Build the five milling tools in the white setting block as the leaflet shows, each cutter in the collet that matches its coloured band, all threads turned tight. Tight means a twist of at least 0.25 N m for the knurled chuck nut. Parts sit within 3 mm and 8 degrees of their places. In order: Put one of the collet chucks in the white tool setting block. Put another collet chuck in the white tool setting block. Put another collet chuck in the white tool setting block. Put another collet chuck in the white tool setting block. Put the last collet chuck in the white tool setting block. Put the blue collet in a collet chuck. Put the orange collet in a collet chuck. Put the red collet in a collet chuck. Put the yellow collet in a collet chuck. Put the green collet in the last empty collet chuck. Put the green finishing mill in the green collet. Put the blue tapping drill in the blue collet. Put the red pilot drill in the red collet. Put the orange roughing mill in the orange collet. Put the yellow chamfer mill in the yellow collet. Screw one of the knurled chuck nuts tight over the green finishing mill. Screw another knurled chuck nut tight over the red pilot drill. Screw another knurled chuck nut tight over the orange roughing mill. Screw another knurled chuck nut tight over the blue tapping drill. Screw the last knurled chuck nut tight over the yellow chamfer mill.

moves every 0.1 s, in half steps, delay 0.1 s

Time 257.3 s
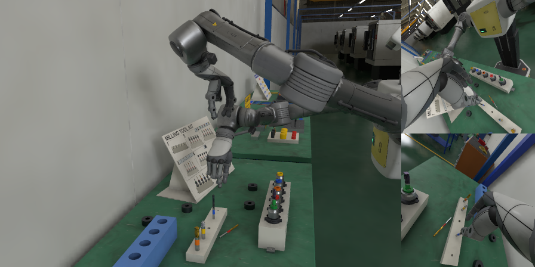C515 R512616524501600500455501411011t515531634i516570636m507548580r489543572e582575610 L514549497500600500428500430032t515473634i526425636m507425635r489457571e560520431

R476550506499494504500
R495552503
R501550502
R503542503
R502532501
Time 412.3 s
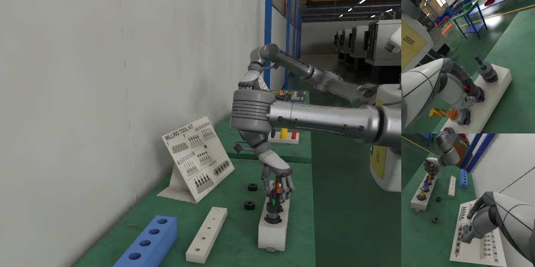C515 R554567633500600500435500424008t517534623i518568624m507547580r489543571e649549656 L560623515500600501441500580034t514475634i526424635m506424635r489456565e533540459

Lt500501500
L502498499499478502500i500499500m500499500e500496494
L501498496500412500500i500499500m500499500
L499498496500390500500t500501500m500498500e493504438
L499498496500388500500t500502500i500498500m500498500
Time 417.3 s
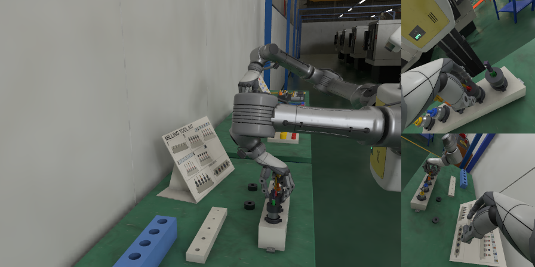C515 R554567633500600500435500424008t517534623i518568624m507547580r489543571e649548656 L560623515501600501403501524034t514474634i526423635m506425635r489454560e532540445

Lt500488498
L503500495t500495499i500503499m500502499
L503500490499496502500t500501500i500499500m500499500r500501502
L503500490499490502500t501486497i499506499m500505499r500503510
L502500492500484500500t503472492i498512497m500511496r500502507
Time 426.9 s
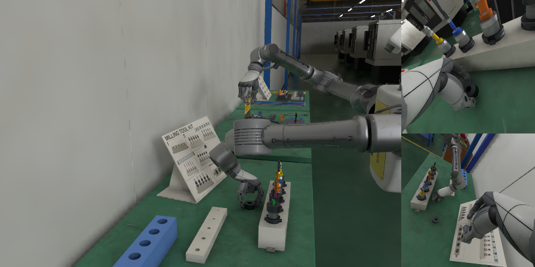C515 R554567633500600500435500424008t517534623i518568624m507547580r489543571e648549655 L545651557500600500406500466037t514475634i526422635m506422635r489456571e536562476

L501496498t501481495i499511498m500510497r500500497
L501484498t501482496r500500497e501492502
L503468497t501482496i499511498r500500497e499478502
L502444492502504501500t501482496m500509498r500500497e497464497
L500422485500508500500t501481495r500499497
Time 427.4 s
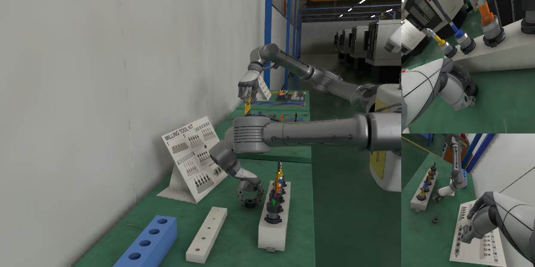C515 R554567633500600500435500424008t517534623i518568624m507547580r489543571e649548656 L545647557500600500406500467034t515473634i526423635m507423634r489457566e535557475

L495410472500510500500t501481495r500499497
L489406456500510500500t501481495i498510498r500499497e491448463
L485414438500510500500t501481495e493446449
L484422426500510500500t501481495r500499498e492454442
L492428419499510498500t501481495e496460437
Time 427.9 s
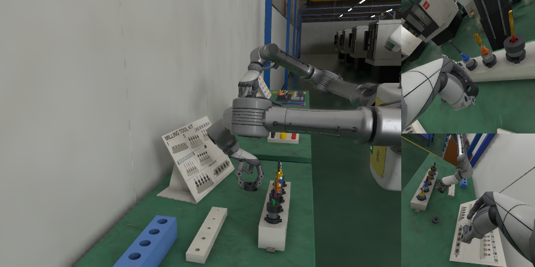C515 R554567633500600500435500424008t517534623i518568624m507547580r489543571e649548656 L542625547499600501403499475034t515473634i526423635m507423635r489455562e533543462

L503428424499510498500t501481495r500498499e501454442
L530430440498510499500t501481495
L554428458498510499500t501481495
L575434480498512499500t501481495
L584442495498510499500t501481495e509460504
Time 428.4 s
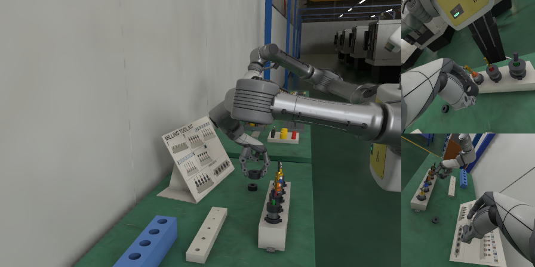C515 R554567633500600500435500424008t517534623i518568624m507547580r489543571e649548656 L548606532499600501401499484034t515473634i526423635m507423635r489453560e534530449

L578460502499508498500t501481495e509466515
L565478503501508498500t501481495
L543506501501506498500t501481495
L523526498t501481495
L509534496t501481495
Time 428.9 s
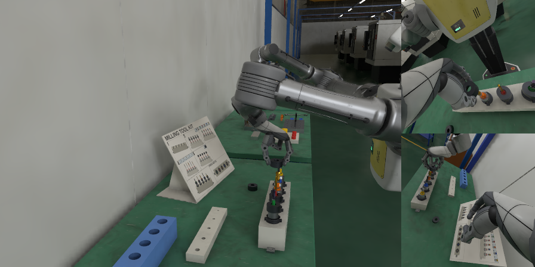C515 R554567633500600500435500424008t517534623i518568624m507547580r489543571e648548656 L564601532499600500400499491034t515473634i526423635m507423635r489453560e535526451

L503530497t501481495
L502518499t501481495
Lt501481495
Lt501481495
Lt501481495
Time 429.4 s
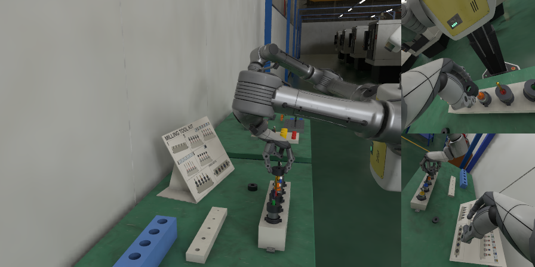C515 R554567633500600500435500424008t517534623i518568624m507547580r489543571e649548656 L565607533500600500400500491034t515473634i526423635m507423635r489453560e535529452

Lt501481495
L501498496t501481495
Lt501481495
L503502497t501481495
L503506497t501481495
L501508496t501481495e500502508
L501508496t501481495
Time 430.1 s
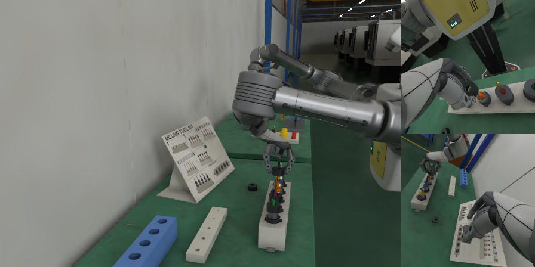C515 R554567633500600500435500424008t517534623i518568624m507547580r489543571e649548656 L565608532500600500400500491034t515473634i526423635m507423635r489453560e535529452

L503508497t501481495
L503508497t501481495
L501508496t500481495
L501508498t500481495
Lt500481495
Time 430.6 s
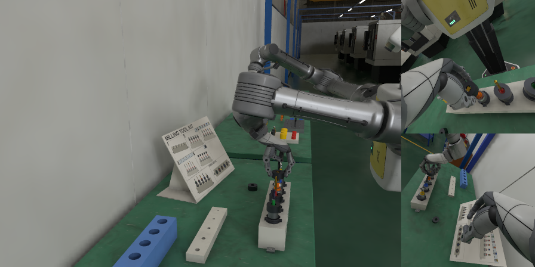C515 R554567633500600500435500424008t517534623i518568624m507547580r489543571e649548656 L565610532500600500400500491034t515473634i526423635m507423635r489453560e534531452

Lt500481495
L503498497t500481495
Lt500481495
L501500496t500481495
L501510496500496500500t500481495
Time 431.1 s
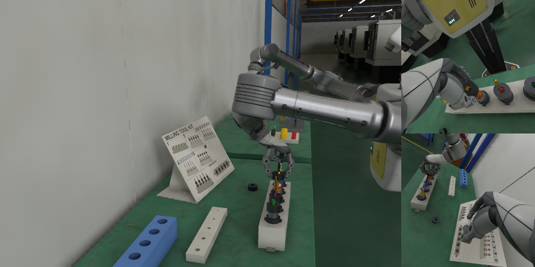C515 R554567633500600500435500424008t517534623i518568624m507547580r489543571e649548656 L565611532500600500400500491034t515473634i526423635m507423635r489453560e534531452

L501522496500490500500t500481495
L503528497500480500500t500481495
L503526497500472500500t500481495e499506489
L503526497502470501500t500481495e500500485
L501524496502472501500t500481495
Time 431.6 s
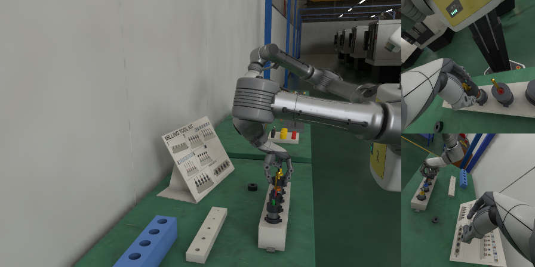C515 R554567633500600500435500424008t517534623i518568624m507547580r489543571e649548656 L565617532500600500403500475034t515473634i526423635m507423635r489453560e534532450

L501522496500482500500t500481495m500509497
L501518498t500481495
Lt500481495
Lt500481495
L503498497t500481495
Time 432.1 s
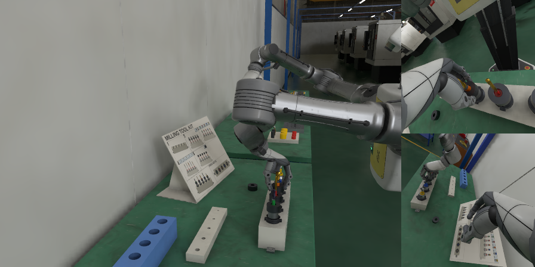C515 R554567633500600500435500424008t517534623i518568624m507547580r489543571e649548656 L565622532500600500406500465034t515474634i526423635m507424635r489453560e533534449

Lt500481495
L503498497502506501500t500482496m500508498
L503498497501540502500t500484496i499509498m500507498e496524530
L503498497499578502500t500486497i499508498m500506498e497530565
L502498499500596500500t499487497i499507498m500505498
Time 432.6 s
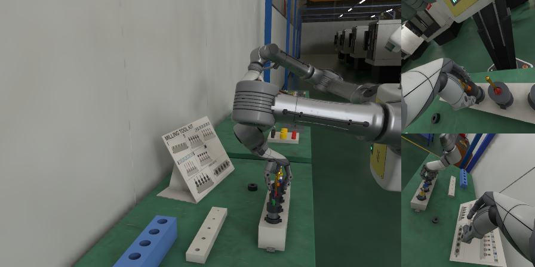C515 R554567633500600500435500424008t517534623i518568624m507547580r489543571e649549656 L565622532499600501401499484034t515474634i526424635m507424635r489453560e533537454

L502498499498600499500t499488497e506526588
L501498496499600502500t499488498i499506499
L501498496499600502500t499487497e515510585
L501498496499598502500t500485496i499508498m500506498e519500579
L501498496498598501500t500489498i499506499m500505499
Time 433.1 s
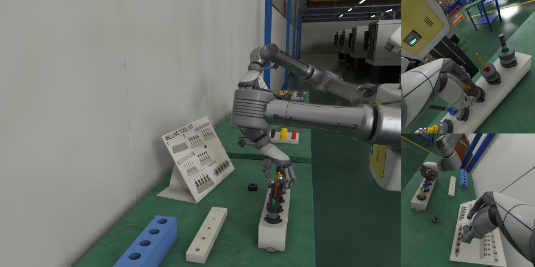C515 R554567633500600500435500424008t517534623i518568624m507547580r489543571e649548656 L565622532501600501427500568035t514474634i525423635m506423635r489453560e536541474

L501498496499598502500t500496500i500502500m500502500e517500554
L501498496499590502500t500501500i500499500m500499500
L503502497499542502500i500499500
L505506497500486500500i500498500m500499500
L505504497500440500500t500500499i500498500m500499500e494504484
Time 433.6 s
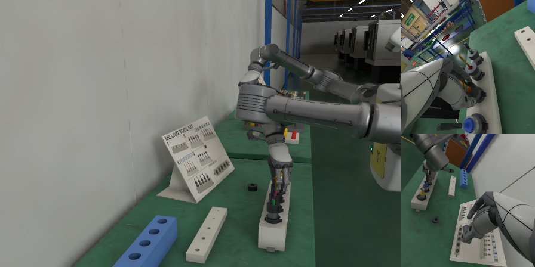C515 R554567633500600500435500424008t517534623i518568624m507547580r489543571e648548656 L565623532500600500481500598038t514477634i526423635m506422635r489453560e538542482

L503500497500410500500t500501500i500497500m500498500
L501498498500396500500t500501500i500499500m500499500e483504446
L501498496500394500500
L501498496500394500500t500501500r500501501e483498421
L503498497502392499500m500499500r500502505e486490418
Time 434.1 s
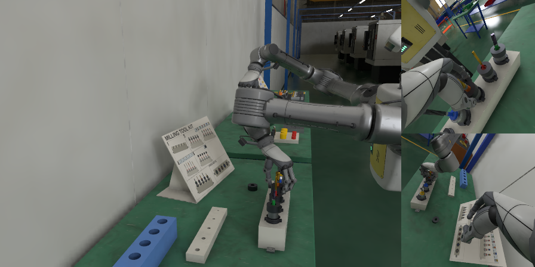C515 R554567633500600500435500424008t517534623i518568624m507547580r489543571e649548656 L565623532499600500415499553042t514478634i526420635m506421635r489453560e534541467

L502498499502392499500
L501498498502394499500t500498500i500501500m501501500r500502510e496476412
L501498496502394499500t501495500i500504500m501504500
L503496497502408499500r500501505e508454436
L503496497502482499500i500501500m500501500
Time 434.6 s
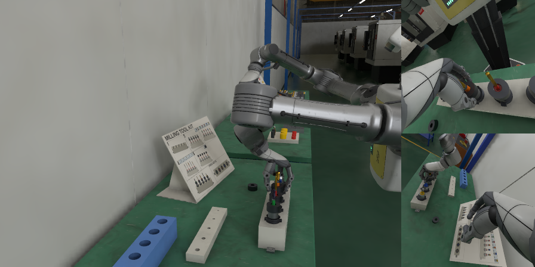C515 R554567633500600500435500424008t517534623i518568624m507547580r489543571e649549656 L565623532499600499408499461038t514477634i526423635m507423635r489456571e534532447

L502498499502562499500t501486497i499505499m499504499r500500498e492542539
L502500501501602498500t502476494i499510498m499509497r500500497
L502498501500612500500t502475492i499511497m499511496r500500497e501540593
L504498501500614500500t502476493i499511497m500512496r500500497
L506496500500614500500t501479495i499511498m500511497r500500497e514514597
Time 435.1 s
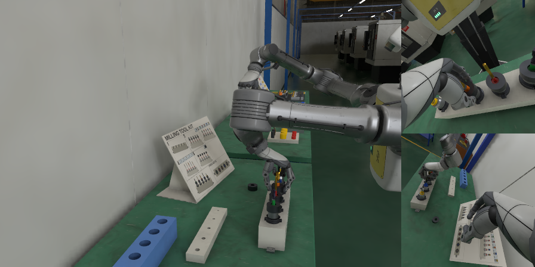C515 R553567633500600500435500424008t517534623i518568624m507547580r489543571e648549656 L565623532500600501403500523034t515474634i526424635m506423635r489457568e533542463

L506496500500614500500t501480495i499510498r500500497
L504498499499614502500t501485497i499507499m500507498e522500584
L504498499499612502500t500495499i499502499m500502499r500500501
L504498499499598502500t500500499i500499500m500499500r500500502e519494554
L505498497498522501500
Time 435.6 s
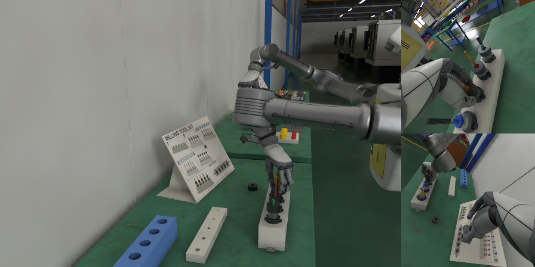C515 R554567633500600500435500424008t517534623i518568624m507547580r489543571e649548656 L565623532501600501468499595035t514475634i526424635m507423635r489457566e538542481

L503498497499440502500t500501500i500499500m500499500
L501498496500396500500e483508452
L499498496500388500500t500501500i499498499m500498499
L501498496500386500500i500498500m500499500e482496425
L503498497502386501500i500499500m500499500
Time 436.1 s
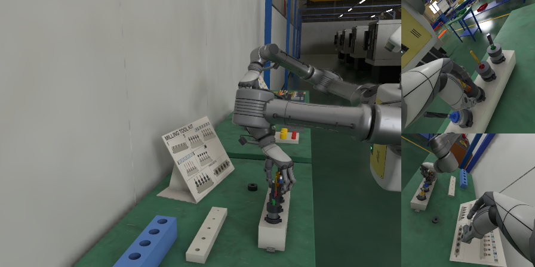C515 R554567633500600500435500424008t517534623i518568624m507547580r489543571e648548656 L565623532499600500419500559040t514477634i526422635m507422634r489456567e534542469

L503498497502386499500e488486404
L501498496502388499500t500499501m500501501r500500504
L501498496502388499500t500501501i500504501m500504501e502460412
L501498496502402499500
L501496498502478499500t500495499i500501500m500502499
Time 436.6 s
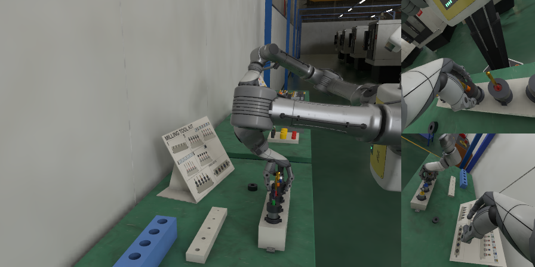C515 R554567633500600500435500424008t517534623i518568624m507547580r489543571e649549656 L565623532499600499407499462040t514478634i526423636m507423636r489457571e534533447

L502498499502560501500t501485497i499504498m500506497r500500498e492542537
L500500500502602501500t502477494i499508497m500510496r500500497e494550579
L502498501501612498500t502479495r500500497
L504498499500614500500t501478495i499510498m500511497r500500497e508526597
L505498497499614502500t501479495r500500497
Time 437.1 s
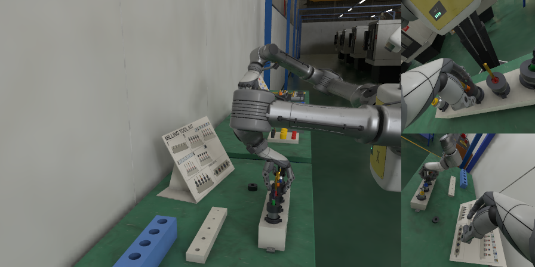C515 R553567633500600500435500424008t517534623i518568624m507547580r489543571e648549656 L565623532500600501402500522034t515474633i526424635m507424635r489456568e533542463

L505498497499616502500t501479495r500500497e519506594
L504498499498616501500t501485497i499506499m500508498
L504498499498614501500t500495499i500502499m500502499r500500501e522498574
L505498497499598502500t500500499i500499500m500499500r500500502e522474557
L503498497499522502500t500501500e514464526
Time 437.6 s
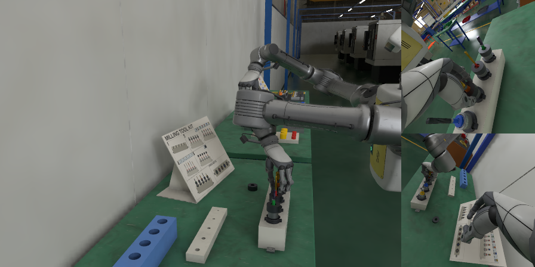C515 R554567633500600500435500424008t517534623i518568624m507547580r489543571e649548656 L565623532501600501468500595035t514475634i527424635m507424635r489456566e538541482

L503498497499440502500i500499500m500499500
L501498498500398500500t500500501i500499500m500498500
L499500496500388500500t500501500i500498500m500497500
L499498496500386500500e479506420
L501498496502386501500
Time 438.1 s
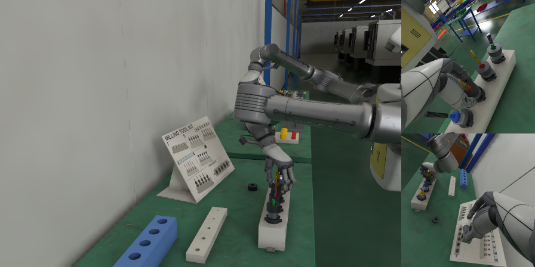C515 R554567633500600500435500424008t517534623i518568624m507547580r489543571e648549656 L565623532499600500419500559040t514477634i527421635m507421635r489456567e535540470

L503498497502388499500i500501500e487488406
L502498494502386499500t500498500i499501500m500501500r500500505e495470408
L501498496502386501500t500499500i499504500m500504500
L501498496502394499500t501492499i499502500m500503499r500500503e510446430
L503496497502434499500t502480495i499508498m500509497r500499498
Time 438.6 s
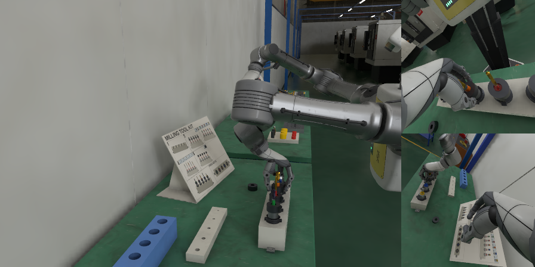C515 R554567633500600500435500424008t517534623i518568624m507547580r489543571e649548656 L565623532499600499408499461038t514477634i526423635m507423635r489457571e534530448

L503496497502474499500t503467490i498513497m500513495r500500497
Lt503468490i498514497m499515495r500500497
Lt503470491i498514497r500500497
L504498499502506501500t502473492i499512497m499513496r500500497
L504498499501542502500t502476494i499510498m500511497r500500497
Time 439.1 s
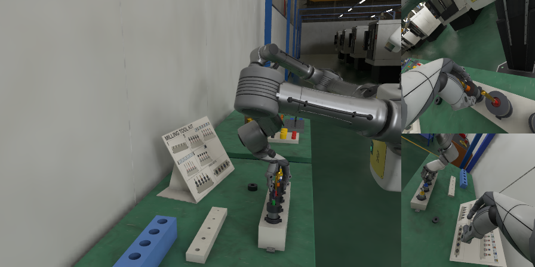C515 R554567633500600500435500424008t517534623i518568624m507547580r489543571e649548656 L565623532500600500418500443034t514474634i525425635m506424635r489456567e535528446

L502498499499584502500t501480495i499507498m500508498r500499497e487560550
L502498499500608500500t501483496i499506499m501506498r500499497
L504498499501614498500t500487497i499504499m500505498r500499497e499544591
L505498497500616500500t500489498m500504499r500499497
L505498497499616502500t500490498i500504499e514518599
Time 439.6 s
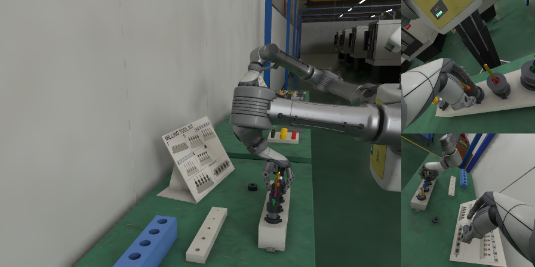C515 R554567633500600500435500424008t517534623i518568624m507547580r489543571e649549656 L565623532500600501402500520035t514475634i525424635m507423635r489455562e534540463

L505498497498614501500t500488497i500505499m500506498r500499498e519508594
L505498497498614501500t500489498i500504500m500504499r500499499
L503498497499616502500t500496500i499501500m500502500r500500501e521498570
L503498497500606500500t500500501i499500500m500499500
L503498497498532501500t500501500i500499500r500501501
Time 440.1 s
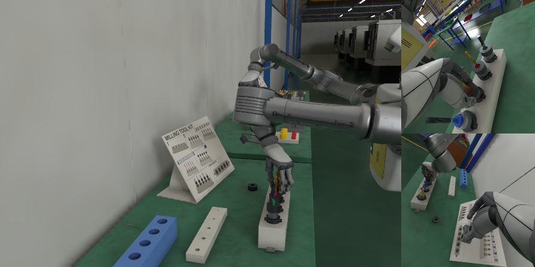C515 R554567633500600500435500424008t517534623i518568624m507547580r489543571e649548656 L565623532501600501467499594037t514476634i525424635m506423635r489454561e538540482

L503498497499446502500i500499500m500499500e494504484
L499500496500400500500t500501499i500499500m500498500
L499500496500388500500t500501500i500498500m500497500e481504437
L501498496500386500500t500502500m500498500
L503496497500388500500i500499500e484492417
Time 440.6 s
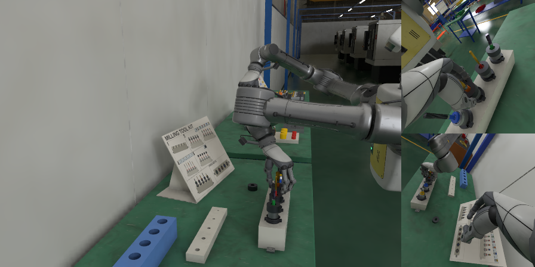C515 R553567633500600500435500424008t517534623i518568624m507547580r489543571e648548656 L565623532499600500420500560041t514479634i525421635m506421635r489455561e535541469

L503496497502388499500r500501503
L501498498502386501500t500497500i500501500m500501500r500502510e494476405
L501500496502386501500t501494500i500504500m500504500e502460414
L501498496502398499500t501492499m500503500e509444432
L503496497502470499500t502481495i499509498m500508497r500499499
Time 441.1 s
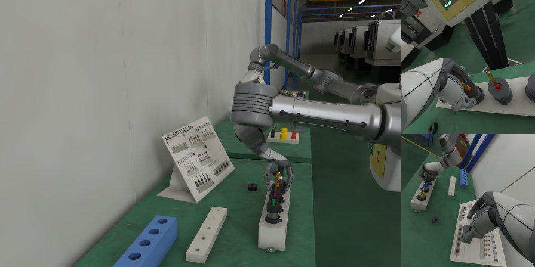C515 R554567633500600500435500424008t517534623i518568624m507547580r489543571e649549656 L565623532499600499407499463038t514477634i525423635m506422635r489457570e534531448

L502496499502554499500t502474492i499511497m500511496r500500497
L502498501502602499500t502478494i499510497m500510496r500500497e491560566
L502498501501614498500t501478495i499511498m500511497r500500497
L504498499500616500500t501480495r500500497e508524597
L505496497500614500500t501481495i499510498m500510497r500500497
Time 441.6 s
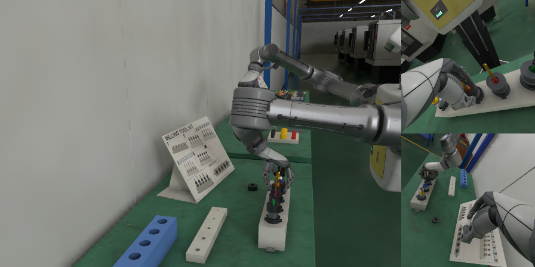C515 R553567633500600500435500424008t517534623i518568624m507547580r489543571e649549656 L565623532500600500402500520034t515474634i526424635m506424635r489456567e534541463

L505498497499614502500t501484496i499508498m500508498r500499497e519506594
L504498499499614502500t500488498i499505499m500505499
L504498499499614502500t500495499i499502499m500502499r500500501e521498570
L505496497500606500500t500499500i499500500m500500499
L505496497499534502500t500500499i500499500m500499500
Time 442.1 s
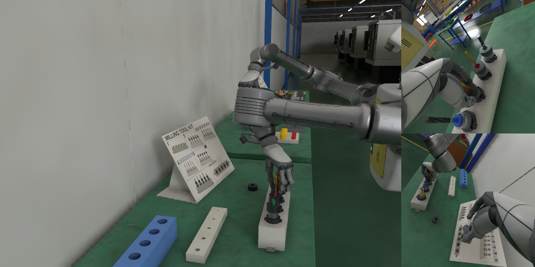C515 R554567633500600500435500424008t517534623i518568624m507547580r489543571e649548656 L565623532501600501466499594035t514475634i526424635m506423635r489456564e538541481

L503498497499448502500t500501500e494504484
L501498496500400500500i500499500m500499500
L499498496500388500500t500502500i500498500m500497500e482504442
L499500496500386500500m500498500e482496425
L501498496500386500500
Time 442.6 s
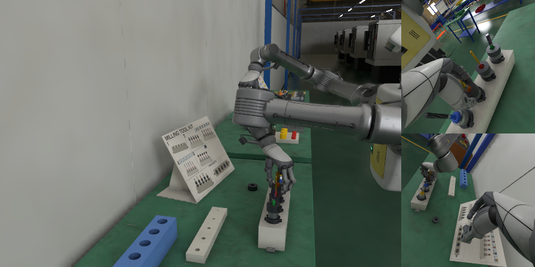C515 R554567633500600500435500424008t517534623i518568624m507547580r489543571e648549656 L565623532499600500420500561041t514478634i526421635m506421635r489456565e535541469

L503498497502386499500t500501500i500499500r500500502e487488406
L501498496502388499500t500499500i500502500m500501500r500500506
L501498496502388501500t501495500i500504500m500504500e502460414
L501498496502396501500t500493499i499504499m500503499r500500503
L503496497502470499500t500500501i500501500m501500500r500500501e502488476
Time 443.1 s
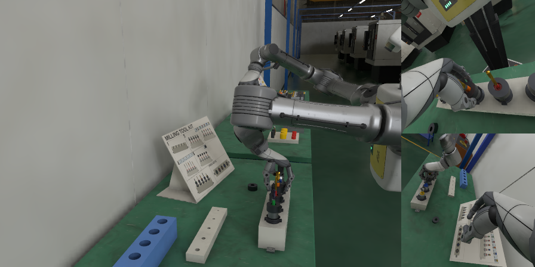C515 R554567633500600500435500424008t517534623i518568624m507547580r489543571e649549656 L565623532499600499407499463038t514477634i526423635m506423635r489456571e534532448

L503498497502556499500t499500500m501500500
L502500501502602499500t501487498i499507499m500506499r500500499e492556570
L502500501500612500500t502475493i498512497m499512496r500500497
L502498499500614500500t503471492i498514497m499513496e508522597
L505498497500616500500t502476493i499512497m500511496r500500497
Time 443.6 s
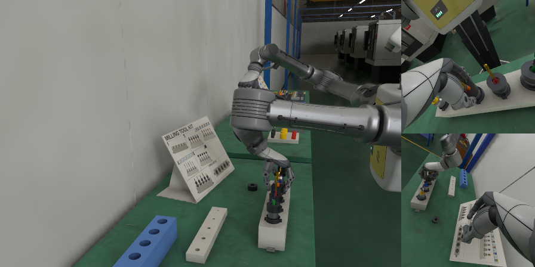C515 R553567633500600500435500424008t517534623i518568624m507547580r489543571e648549656 L565623532500600501402500520034t514475634i525425635m507424635r489456569e533541463

L505498497499616502500t501479494m500511497r500500497e519510596
L504498499499614502500t501483496i499508498m500508498
L505498497499614502500t500493499i499503499m500503499r500500501e522498574
L503498497499604502500t500499500i499499500m499500500
L502498499499532502500t500501500m500499500
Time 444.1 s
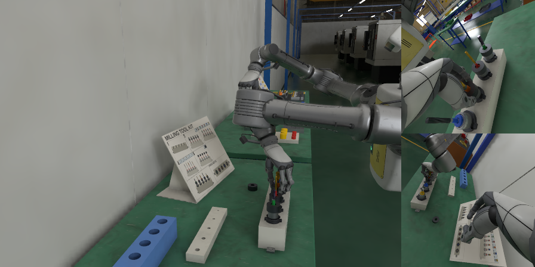C515 R554567633500600500435500424008t517534623i518568624m507547580r489543571e649548656 L565623532501600501466500594036t514476634i526425635m507424635r489456567e538542481

L503498497499448502500i500499500e494504484
L501498496500400500500i500499500m500499500
L499498496500390500500t500502500i500498500m500497500e483500440
L501498496500388500500m500498500
L501498496500386500500e484492417
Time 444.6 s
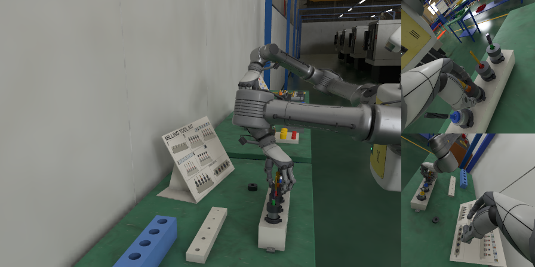C515 R554567633500600500435500424008t517534623i518568624m507547580r489543571e648549656 L565623532500600500420500560041t514478634i525422635m507421635r489456568e534542469

L503498497502388499500i500499500r500500501
L501498496502388501500t500498500i500501500m500501500r500500503e494478405
L501500496502388501500t501495500i500504500m500504500e501464409
L501498496502396499500t501492499i500503500m500503500e508450428
L503496497502470499500t502481496i499508499m500507498r500500498
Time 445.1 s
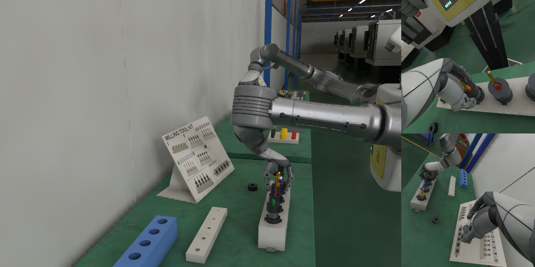C515 R554567633500600500435500424008t517534623i518568624m507547580r489543571e649549656 L565623532499600499407499463038t514477634i526423635m507423635r489456571e534533447

L503498497502556501500t502472492i499512497m500511496r500500497e493536533
L502500499502602501500t502476493i499511497m500510496r500500497
L504500499501614498500t502477494i499512497m500511497r500500497e499544591
L504498499500616500500t501480495i498511498m500509498r500500497
L505498497499616502500t501481495i498510498r500500497e515514603
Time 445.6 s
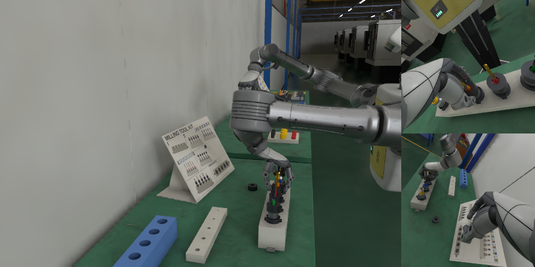C515 R553567633500600500435500424008t517534623i518568624m507547580r489543571e649548656 L565623532500600501402500520034t515474634i526424635m507424635r489456567e533542463

L505498497499616502500t501484496i499508498m500507498r500499497
L505498497499614502500t501488498i499506499m500505499e521504586
L503498497499614502500t500495499i500502499m500502499r500500501
L503498497499606502500t500499500i499500500m500499500e523476562
L503498497498534501500t500500499i500499500e517466538
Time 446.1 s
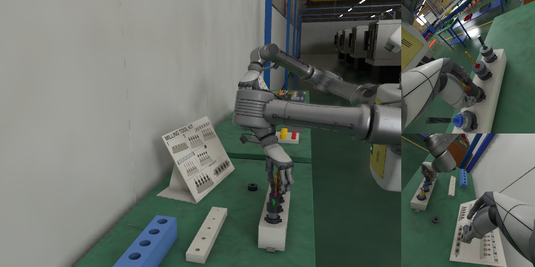C515 R554567633500600500435500424008t517534623i518568624m507547580r489543571e649548656 L565623532501600501466499594036t514475634i526423635m507424635r489456564e538541481

L503498497498448501500t500501500m500499500e501480496
L501498498500400500500i500499500m500499500
L497498495502388501500t500502500i500497500m500497500
L500498494502386501500i500497500
L501498496500386500500t500502500i500498500e481502413
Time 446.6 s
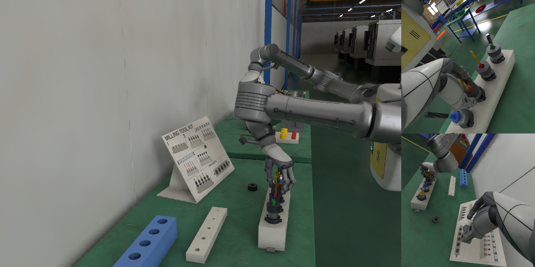C515 R554567633500600500435500424008t517534623i518568624m507547580r489543571e648548656 L565623532499600500420499560040t514478634i526421635m507421635r489456565e535539470

L503498497501388498500r500500501e488490412
L503498497502388499500t500499500i500501500m500501500r500501506
L501498496502388501500t501495500i500505500m500504500e502460414
L499498496502392501500
L501498496502428499500t500498500i500501500m500501500
